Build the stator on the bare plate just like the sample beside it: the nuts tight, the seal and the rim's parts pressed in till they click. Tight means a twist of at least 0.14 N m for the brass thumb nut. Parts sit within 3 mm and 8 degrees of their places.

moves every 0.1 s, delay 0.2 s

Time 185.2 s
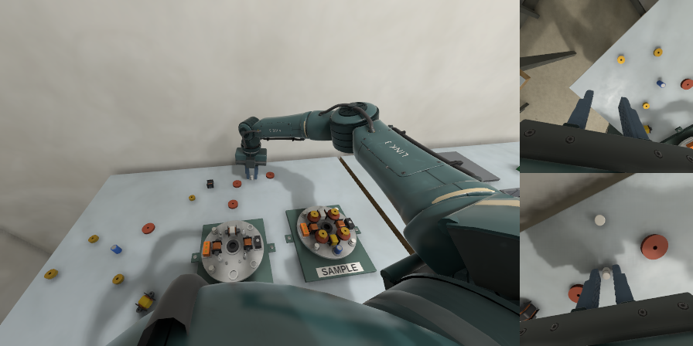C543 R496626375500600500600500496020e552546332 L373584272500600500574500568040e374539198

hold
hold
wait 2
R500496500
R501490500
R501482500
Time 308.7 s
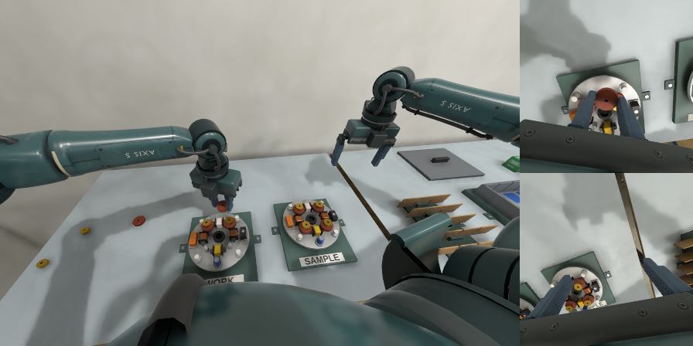C543 R574586350499600500600501500110e624536293 L478601320500600501594501467034e415535282

L509514470499513500500
L505515484499508500500
L502510494
hold
L500501500
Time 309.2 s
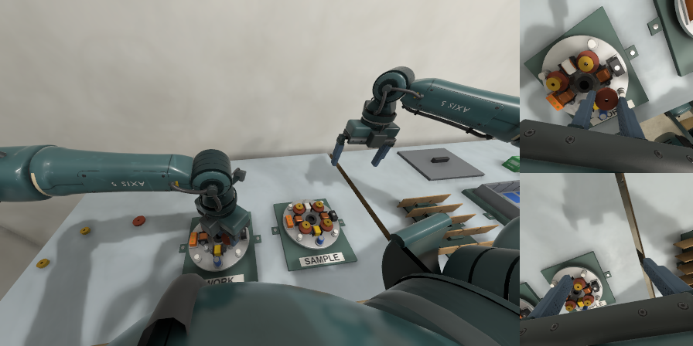C543 R574586350499600500600501500110e624536294 L484605301500600500581500441034e414536282

hold
hold
L500502500
L500505500501500499500
L500507500
L500508500
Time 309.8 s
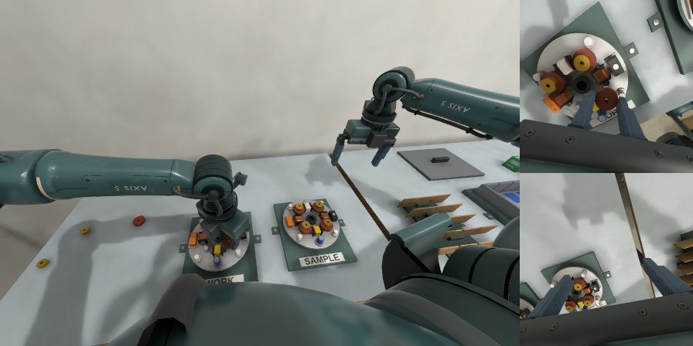C543 R574586350499600500600501500110e624536293 L484607301500600500580500441034e414537282

hold
L500502500
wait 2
L500503500
L500505500
L500506500
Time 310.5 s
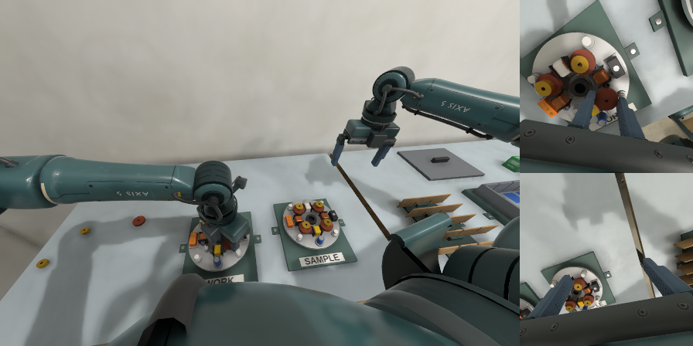C543 R574586350499600500600501500110e624536293 L484609301500600501580500440034e414539282

L500506500
hold
hold
L500501500500500500510
L500501500500500500507
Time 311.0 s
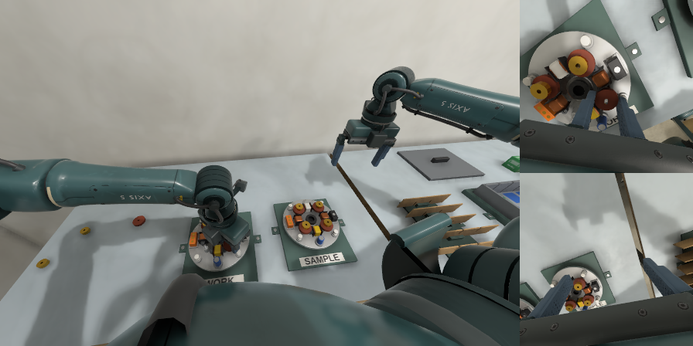C543 R574586350499600500600501500110e624536294 L484612301500600501580500441034e414540282

hold
hold
hold
L501497500
L501493500
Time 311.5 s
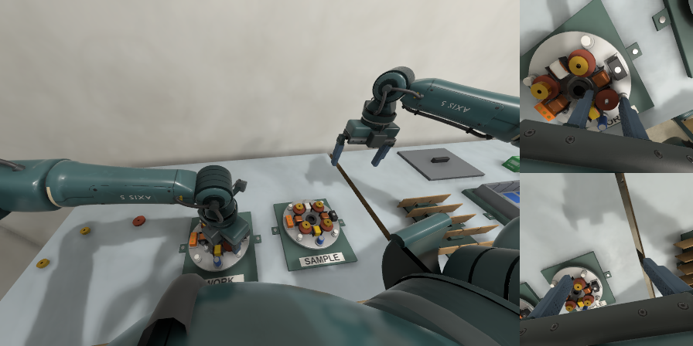C543 R574586350499600500600501500110e624536294 L484612301500600501580500441040e414540282

L501488500
L498483501500499500512
L486479504500497500500
L472479509500495500500
L458487514500492500500
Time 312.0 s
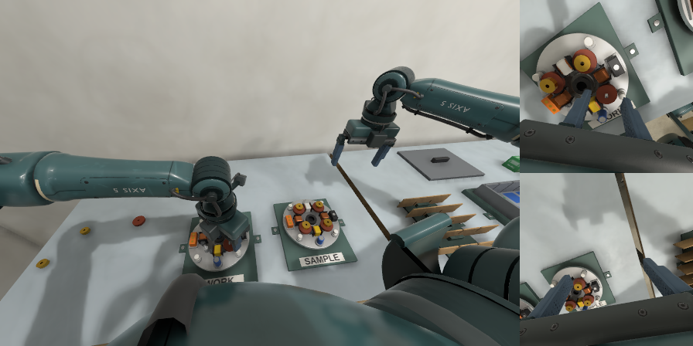C543 R574586350499600500600501500110e624536293 L484606301500600501581500441051e413537282

L449495517500489500500
L444502518500487500500
L443505519500486500500e471500474
L444506518499485501500
L444506518500484501500
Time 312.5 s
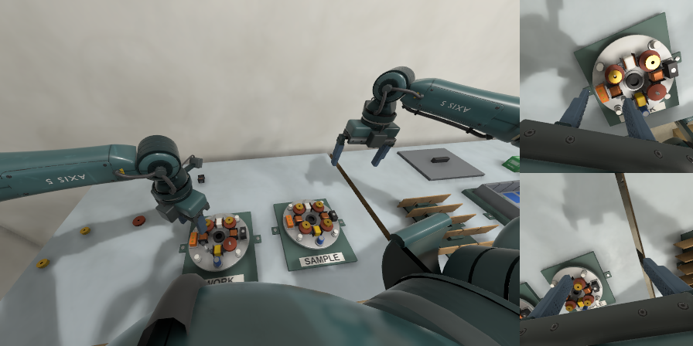C543 R574586350499600500600501500110e624536293 L459602309501600501591500457053e398535270

L444506518500484500500
L444506518500484500500
L444507518500485501500
L445510518500486501500
L450515516500487500500
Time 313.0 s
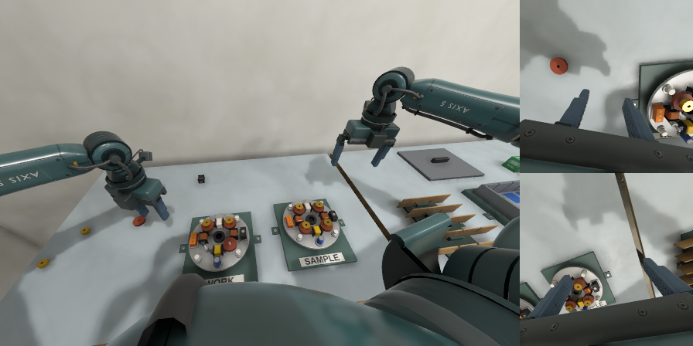C543 R574586350499600500600501500110e624536293 L429605318501600500599499485053e387537259

L459519514500489500500
L474520509500492501500
L488519505500495501500
L496512502
hold
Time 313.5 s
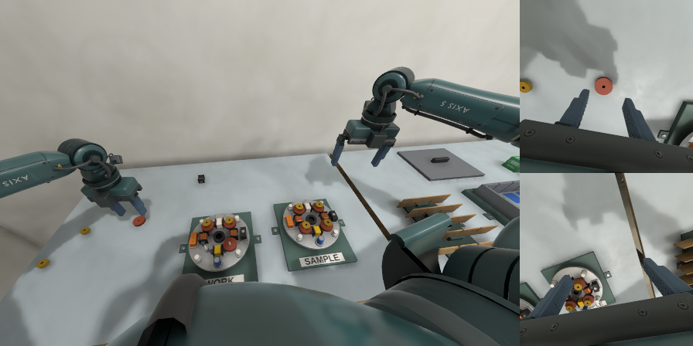C543 R574586350499600500600501500110e624536293 L407614325500600500600500505053e385542256

hold
hold
hold
L499505500
L499510500501500500500
L499515500
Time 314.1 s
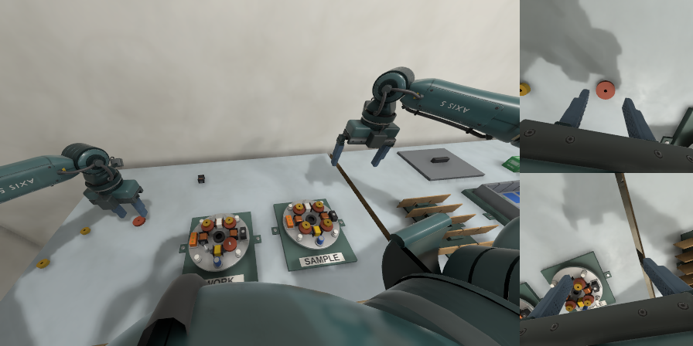C543 R574586350499600500600501500110e624536293 L407616325500600500600500506053e385543256

L500517500500500500490
L500515500
L500511500e502500503
Le501498502
hold
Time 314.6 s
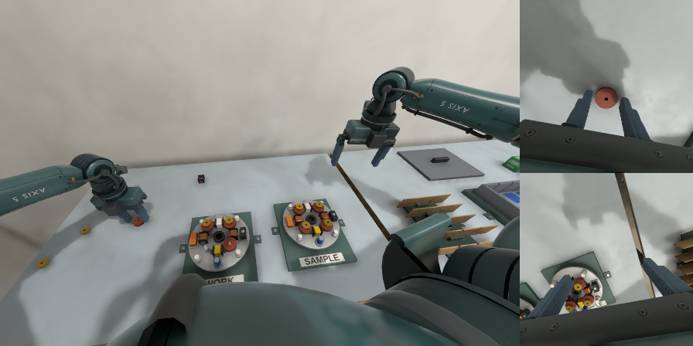C543 R574586350499600500600501500110e624536293 L406624325500600500600500506043e386547257

hold
L500500500500500500485
hold
L500500500
hold
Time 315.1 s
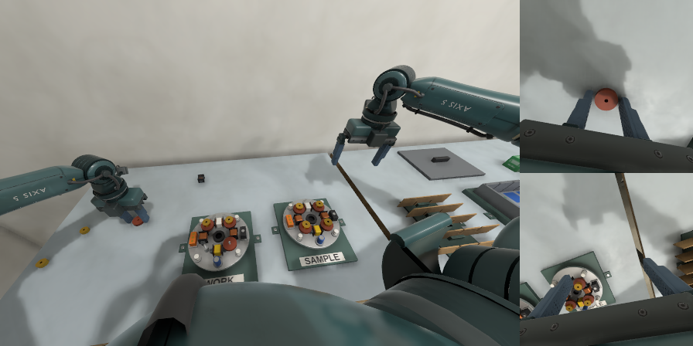C543 R574585350499600500600501500110e624536294 L406624325500600500600500506036e386546257

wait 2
L500496500
L500491500
L500483500
L502477499
L510472495500496500500
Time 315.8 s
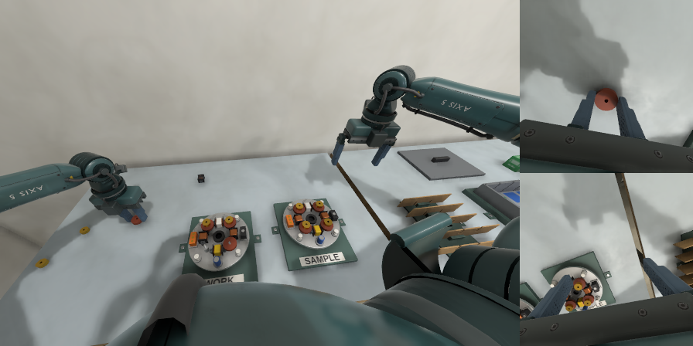C543 R574585350499600500600501500110e624536294 L406621325500600500600500506034e386545257

L521471491500492500500
L535475485500487500500
L545482480499483500500
L551488477499480500500
L553491477500479500500
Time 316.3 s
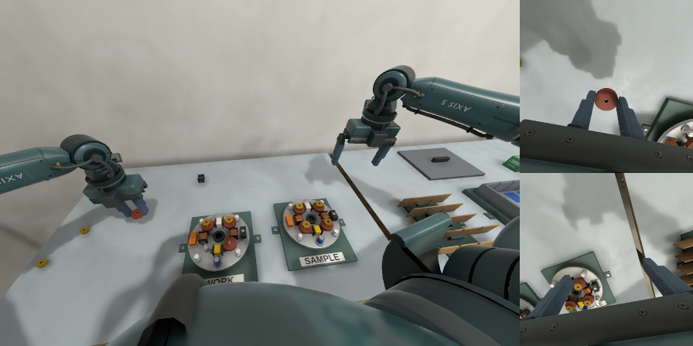C543 R574585350499600500600501500110e624536294 L418607320500600501598500521034e384538255

L553493477500477500500
L553494477500476499500
L553495477500477499500e517493520
L552496477499478499500
L548499479499480500500
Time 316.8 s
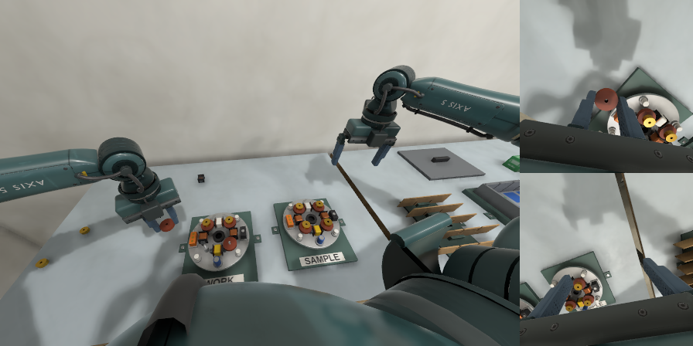C543 R574585350500600500600500500110e624536294 L443603310499600501584500554034e389535261

L543503481500483500500
L531507486500488499500
L519510491500493499500
L508508496
L502503499500499500500
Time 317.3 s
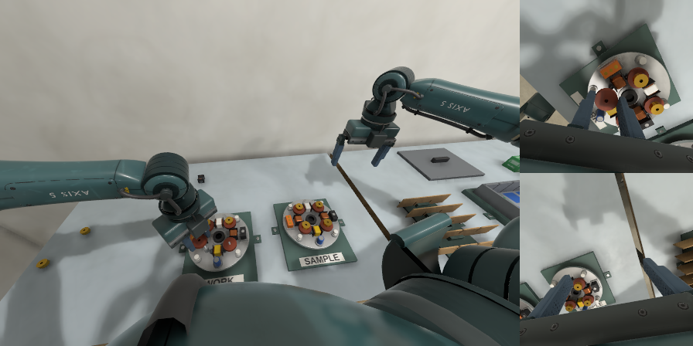C543 R574586350499600500600501500110e623536293 L467604299499600500562500578034e399535272

hold
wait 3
L500500501
hold
hold
hold
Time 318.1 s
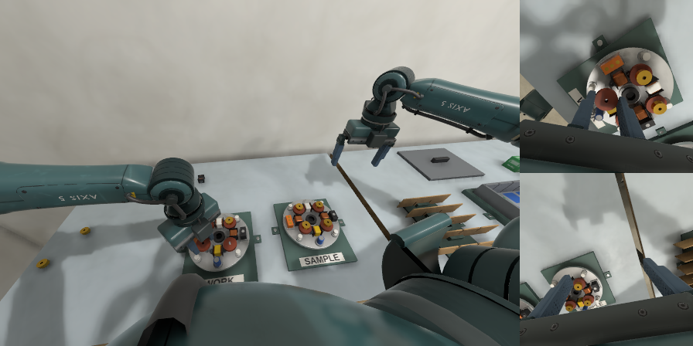C543 R574586350499600500600501500110e624536293 L469606299499600500560500580034e401536273

L500501500
L500503501
L500506501
L500508500
hold
L500502500
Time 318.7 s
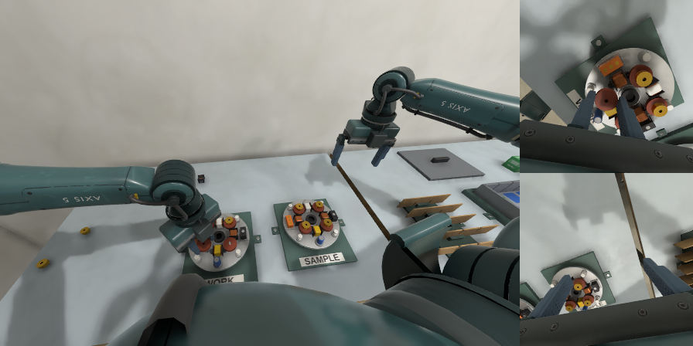C543 R574586350499600500600501500110e624536293 L469608299500600500560500580034e401536273

hold
hold
L500502500
L500505500
L500507500
L500506500
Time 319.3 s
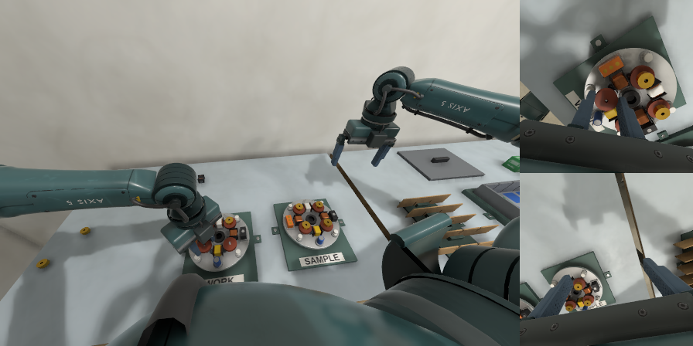C543 R574586350499600500600501500110e624536294 L469610299499600500560500580034e401537274

L500503500
L500501500
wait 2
L500501500500500499510
L500501500500500499507
L500501500500500500500
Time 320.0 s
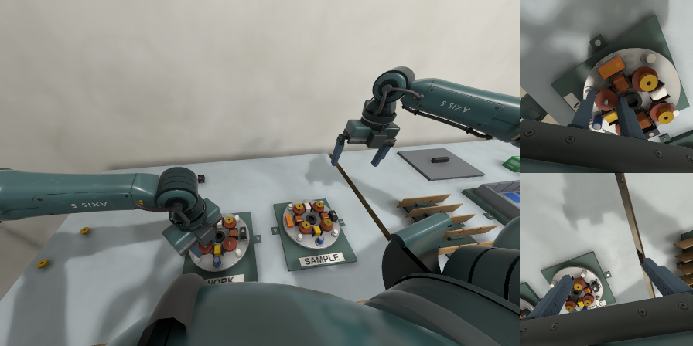C543 R574586350499600500600501500110e624536294 L469612299500600500560500580034e401539274

hold
L500498500
L500495500
L500490500500500501500
L500485500
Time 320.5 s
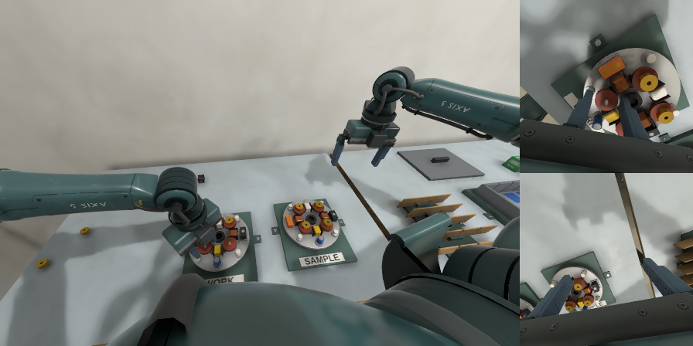C543 R574586350499600500600501500110e624536293 L469612299500600500560500580041e401539274

L491484502500497500500
L475485505500492500500
L459489508500487500500
L448496509500482500500e471495469
L442502511500477500500
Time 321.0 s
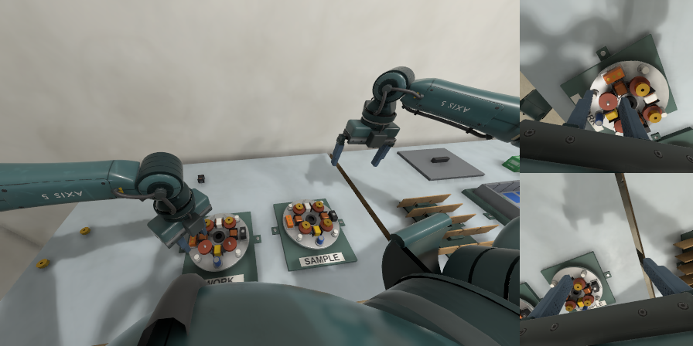C543 R574586350499600500600501500110e624536293 L464604300499600500556500583041e398535270

L441504511500474500500
L441506510500472500500
L441506511500470500500
L442506511500469500500
L442505511500468501500
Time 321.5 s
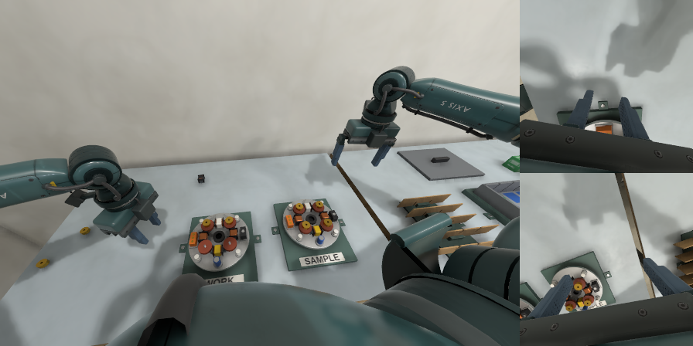C543 R574585350499600500600501500110e624536293 L431605305500600500510500599041e383535252

L441505511500468501500e493501485
L441505511500469501500e495501489
L442505511500471500500e497502493
L442507511501473500500
L444508511501475501500
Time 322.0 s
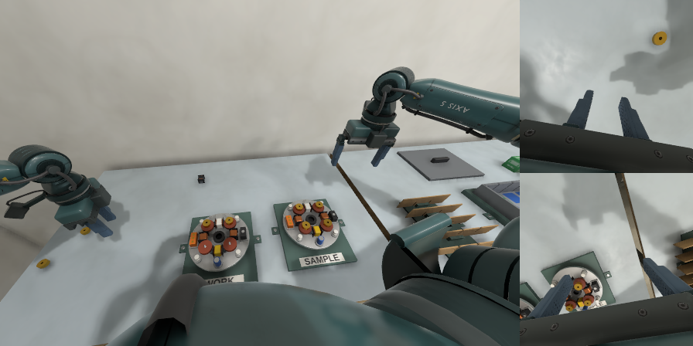C543 R574586350499600500600501500110e624536293 L399608311500600499453501588041e378537242

L448510510500477501500
L460512508500482501500
L474514505500489501500
L487511503501495501500
L495505501501498500500
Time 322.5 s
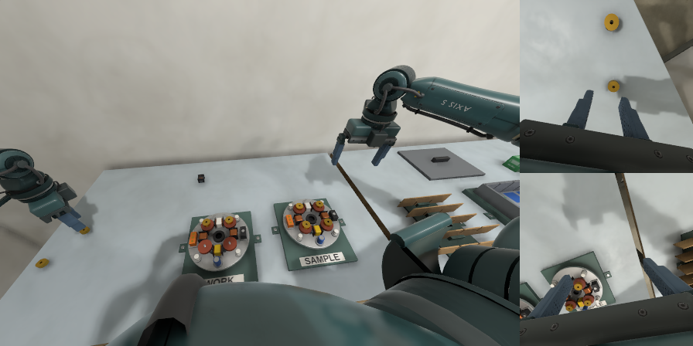C543 R574585350499600500600501500110e624536293 L373613315500600499422501562041e378540243

L499501501
hold
hold
hold
hold
L501500500
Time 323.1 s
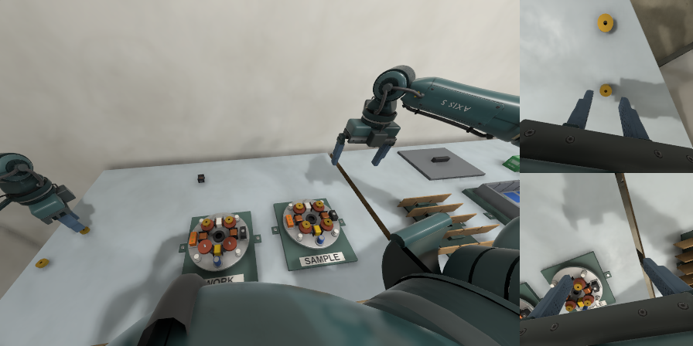C543 R574585350499600500600501500110e624536293 L371615316500600500420500560041e378542244

hold
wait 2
L500504499
L500510498499500501500
L499515499
L500517500500500500489
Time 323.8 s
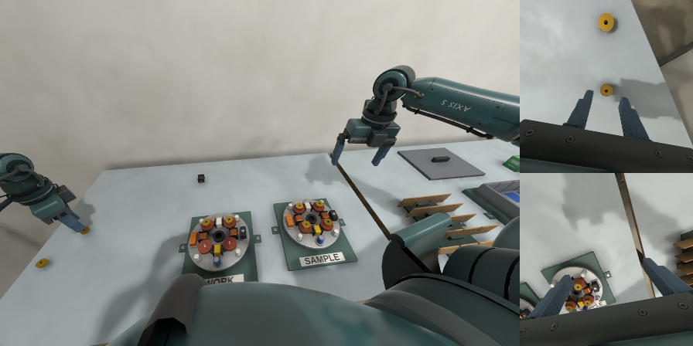C543 R574585350499600500600501500110e624536294 L371615316500600500420500560041e378542244

L500515500
L500511500
hold
hold
L500500500500500500487
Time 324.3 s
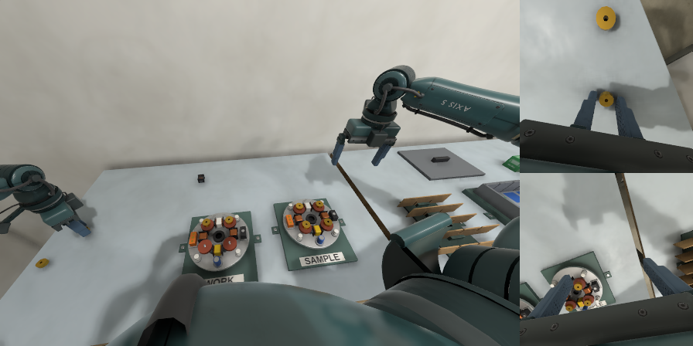C543 R574585350499600500600501500110e624536294 L371623315500600500420500560030e379545245

hold
hold
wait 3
L500496500
L500491500
L500484500
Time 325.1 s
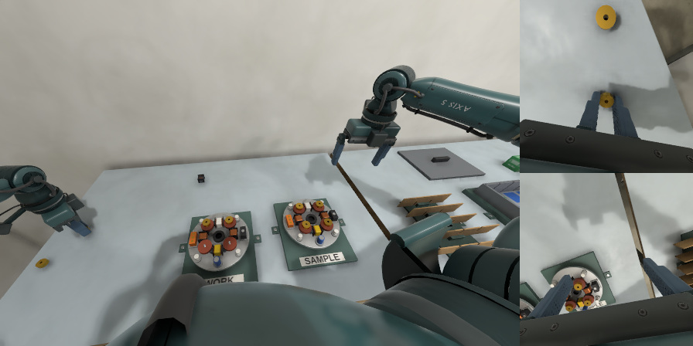C543 R574585350499600500600501500110e624536294 L371623315500600500420500560021e379545245

L502478499500499500500
L512472498500493500500
L525469496500485500500
L541475493500477500500e497484491
L553483490500471500500e499486497
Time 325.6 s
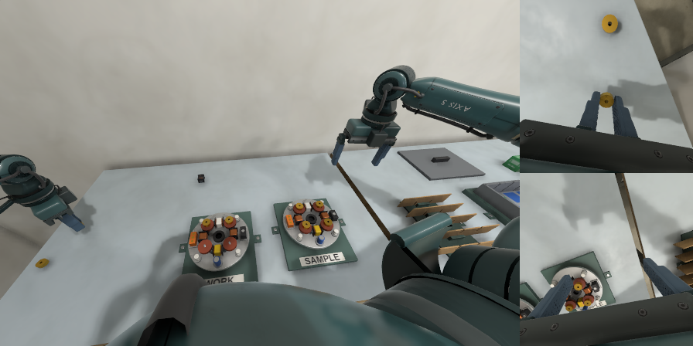C543 R574585350499600500600501500110e624536293 L373614315500600500418500557021e378541243

L558491489500465500500
L560494489500461499500
L561495489500458499500
L561496489500456499500
L561496489500455500500e510493520
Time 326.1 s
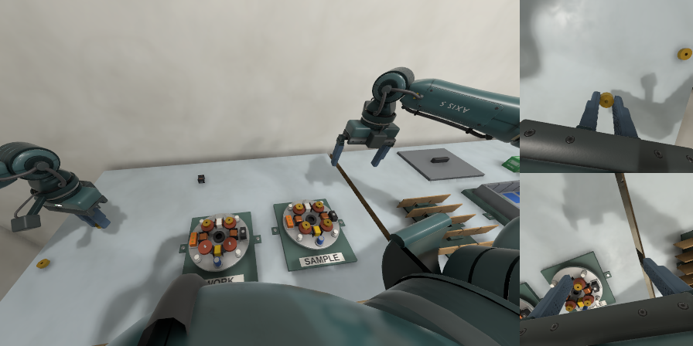C543 R574586350499600500600501500110e624536294 L397606311499600500401499512021e377536241

L560496489500454500500e513491524
L560496489500455499500
L560496489500456499500
L560496489500458500500
L560497489500460500500
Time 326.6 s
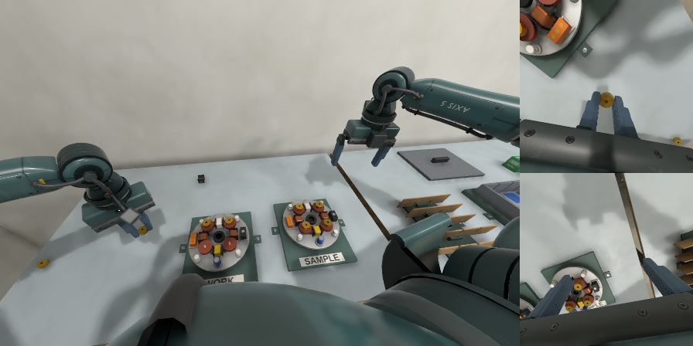C543 R574586350499600500600501500110e624536293 L433604305499600500428500430021e383533252

L556500490500464499500e530495533
L550504491500469499500
L537508493500478500500
L523510496500486500500
L510507498
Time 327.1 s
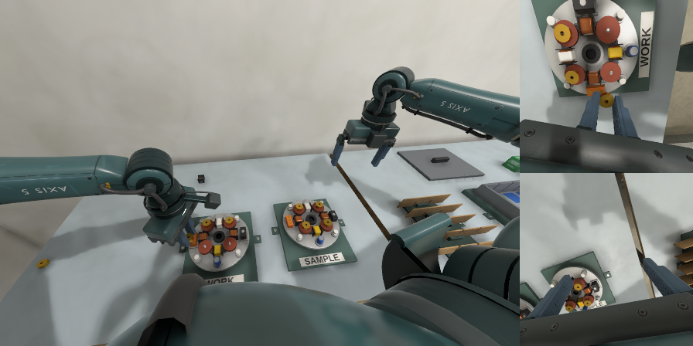C543 R574586350500600500600500500110e624536294 L463603300499600500488500401021e397530270

L502503499500498499500
hold
hold
hold
hold
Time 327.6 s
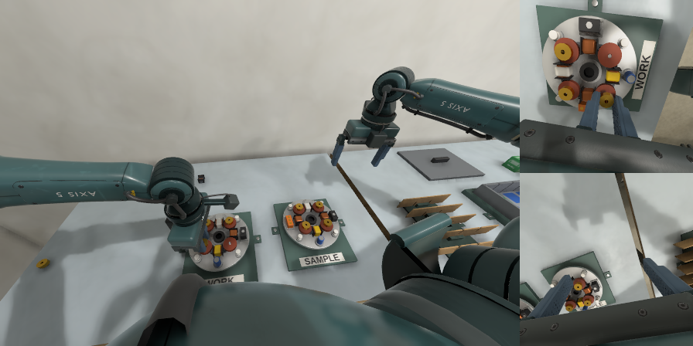C543 R574586350499600500600501500110e624536294 L469606299500600500501500400021e402532273

hold
L499500501
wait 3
L501501500
L501503500
L500505500
L500506500
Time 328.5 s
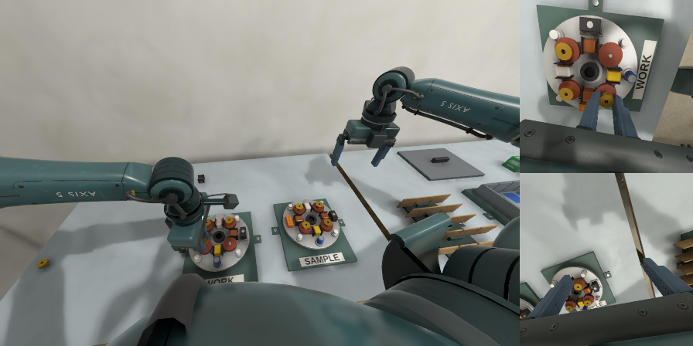C543 R574586350499600500600501500110e624536293 L469606299500600500501500400021e402532273

L500505500
hold
hold
L500502500
L500503500500504500500
L500503500500524500500
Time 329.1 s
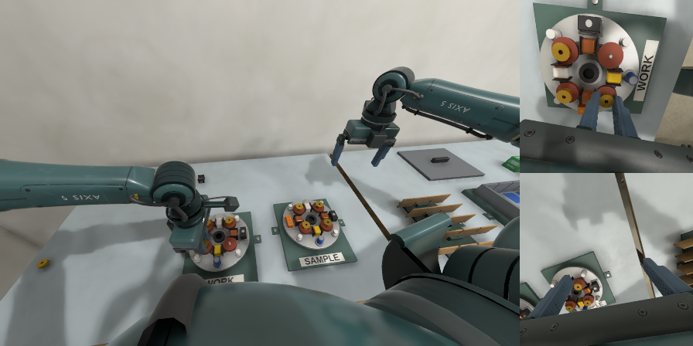C543 R574586350499600500600501500110e624536294 L469608299500600500501500400021e402533274

L500503500500547500500
L500503500500558500500e502499501
L500503500500560500500
L500503500500561500500
L500503500500561500500
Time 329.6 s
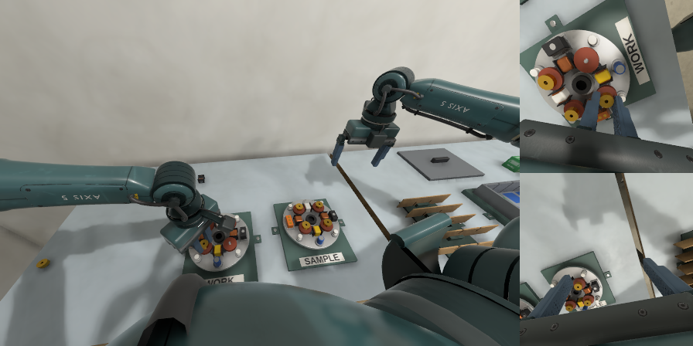C543 R574586350499600500600501500110e624536294 L469608299500600500438500421021e402533274

L500503500500561500500
L500503500499561500500e501500501
L500503499499561500500
L500503499500558500500
L500503499500545500500
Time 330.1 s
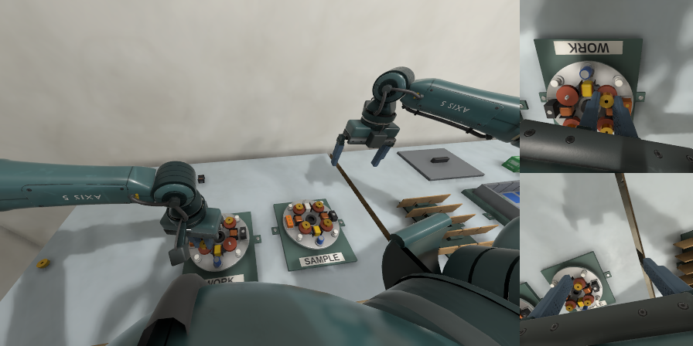C543 R574586350499600500600501500110e624536294 L469609299500600500402500520021e402534274

L500503499500530500500
L500503499500522500500
L500503499499521500500
L500503499499521500500
L500503499500523500500e503497501
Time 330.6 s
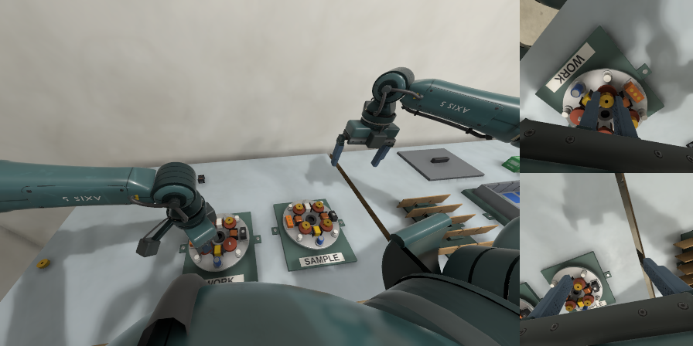C543 R574586350499600500600501500110e624536294 L469609299500600501435499576021e402534274

L500503499500537500500
L500503499499549500500
L500503499499543500500
L500503499499529500500
L500503500500522500500
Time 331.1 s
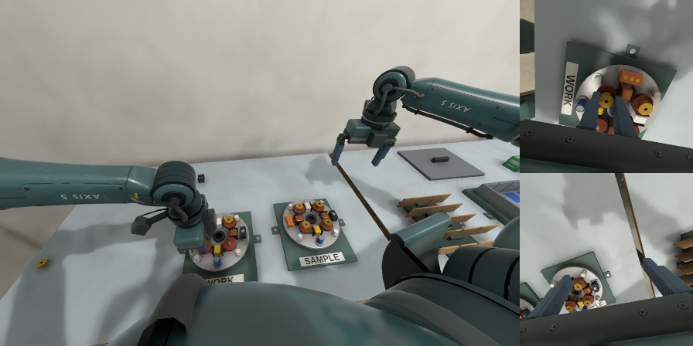C543 R574585350499600500600501500110e624536294 L469608299500600500492500600021e402532274

L500503500500521500500
L500503500500521500500
L500503500499523500500
L500503500499537500500
L500503500500551500500e502498501
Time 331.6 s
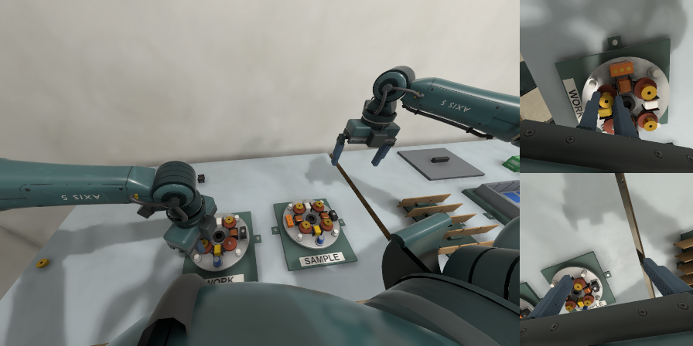C543 R574585350499600500600501500110e624536294 L469608299500600501532500595021e402533274

L500503500500559500500
L500503500500558500500
L500503500500545500500
L500503500500529500500
L500503500500522500500
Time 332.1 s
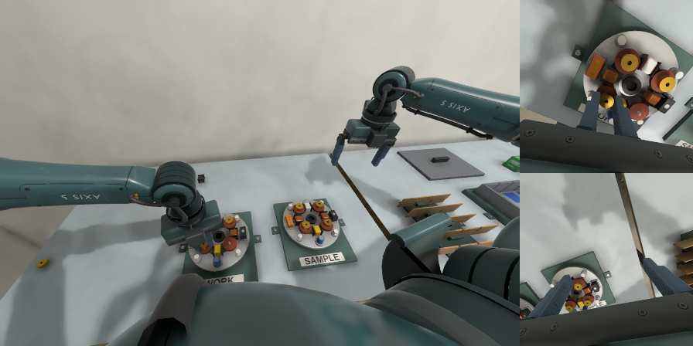C543 R574585350499600500600501500110e624536294 L469608299500600500592500540021e402533274

L500503500500521500500
L500503500500521500500
L500503500499523500500
L500503500499537500500e501499501
L500503500500552500500
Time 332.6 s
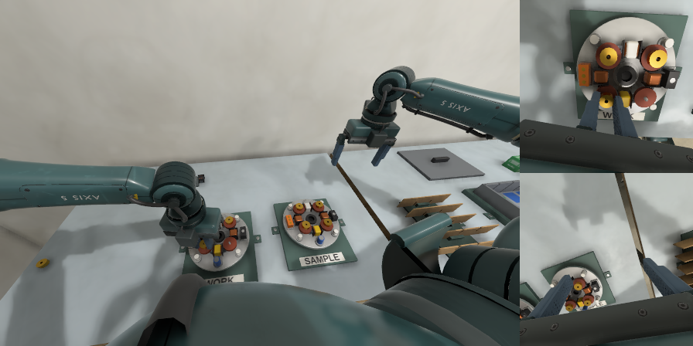C543 R574585350499600500600501500110e624536294 L469608299500600501600500492021e402533274

L500503500500559500500
L500503500500556500500
L500503500500536500500
hold
L500503500500503500500
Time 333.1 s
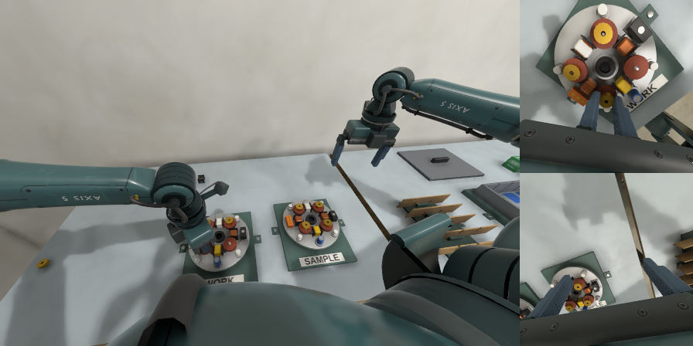C543 R574586350499600500600501500110e624536294 L469609299500600501556501417021e402533274

hold
hold
L500502500500475500510e502498501
L500501500500451500508
L501500500500441500500
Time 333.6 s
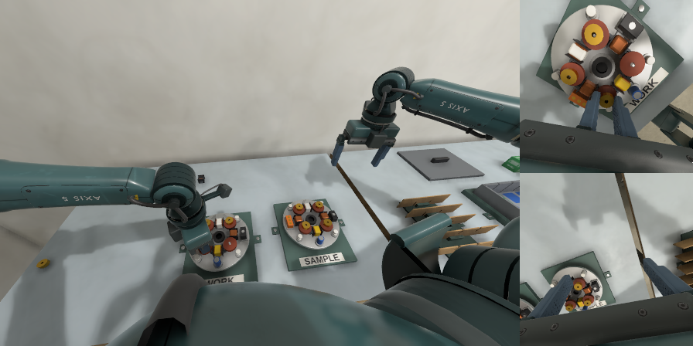C543 R574586350499600500600501500110e624536294 L469609299500600501554501416021e402533274

L500499500500440500500
L500500500500439500500e500499500
L500500500500439500500
L500500500500439500500
L500500500500439500500
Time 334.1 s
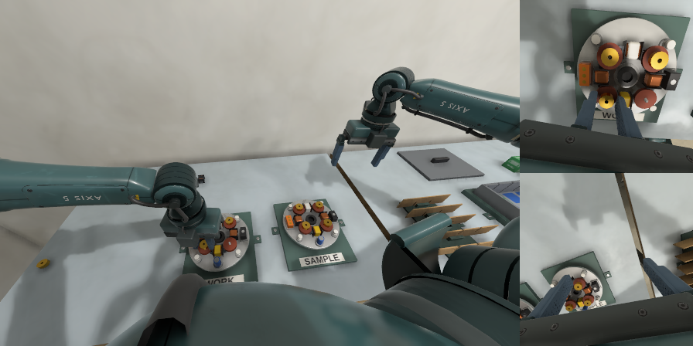C543 R574586350499600500600501500110e624536293 L469609299500600500600500509029e402533274

L500500500501440500500e501498500
L500500500501440500500
L500500500500440500500
L500500500500440500500
L500500500500439500500e500498500
